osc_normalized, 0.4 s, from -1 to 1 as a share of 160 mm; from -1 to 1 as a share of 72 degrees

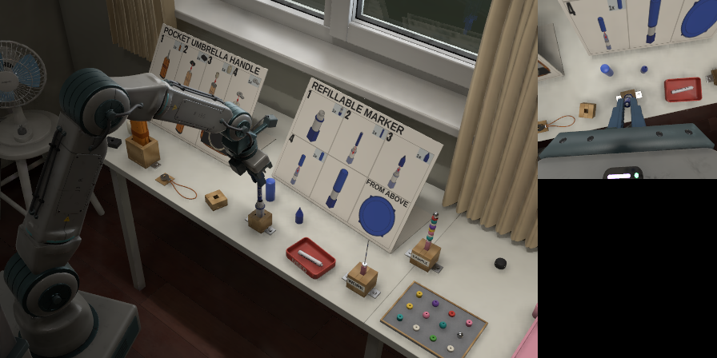R 535 -291 870, 29 -18 -94, -52 -86 0, 10. Camera -590 -659 1887, 73 22 -65, 29 -96 0

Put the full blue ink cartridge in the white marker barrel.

[0.000, -0.001, -0.062, 0.000, 0.000, 0.000, 0.87]
